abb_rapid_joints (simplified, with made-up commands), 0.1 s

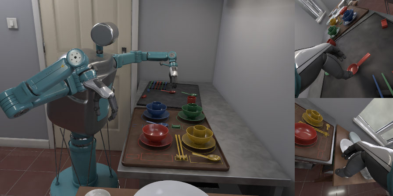R joints 121 116 -63 136 91 -94 38, 331 -466 202, 0 0 -100, 94 -34 0, 48, tips 15 15 124, 21 78 126, 4 78 125. L joints 104 75 -85 77 124 -79 -71, 524 437 72, 0 -1 -100, -34 94 -1, 51, tips 15 -14 125, 21 -80 126, 4 -80 125. Torso joints 158. Base. Camera 609 -1213 553, -15 93 -34, 98 17 3
T_ROB_R: MoveAbsJ [121.3,115.6,-63.3,135.8,90.9,-94.2,37.6], v10, fine, tool0;
T_ROB_R: g_MoveTo 47.7;
T_ROB_R: Set_thumb [15.0,15.4,124.4];
T_ROB_R: Set_index [20.7,77.7,125.8];
T_ROB_R: Set_middle [4.0,78.4,125.3];
T_ROB_L: MoveAbsJ [104.1,75.0,-85.4,77.2,124.3,-79.1,-70.7], v10, fine, tool0;
T_ROB_L: g_MoveTo 50.5;
T_ROB_L: Set_thumb [14.9,-14.1,124.5];
T_ROB_L: Set_index [21.0,-79.6,125.6];
T_ROB_L: Set_middle [4.1,-79.6,124.9];
Set_torso [158.1];
Set_base [0.0,0.0,0.0];

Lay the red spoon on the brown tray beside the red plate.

T_ROB_R: g_MoveTo 48.0;
T_ROB_R: Set_thumb [15.1,15.1,124.4];
T_ROB_R: Set_middle [4.0,78.7,125.3];
T_ROB_L: MoveAbsJ [102.7,74.4,-85.5,75.9,124.5,-79.1,-73.3], v150, fine, tool0;
T_ROB_L: g_MoveTo 50.9;
T_ROB_L: Set_thumb [15.0,-13.8,124.6];
T_ROB_L: Set_index [21.0,-79.5,125.6];
T_ROB_L: Set_middle [4.1,-80.5,125.2];
Set_base [0.1,0.2,0.0];
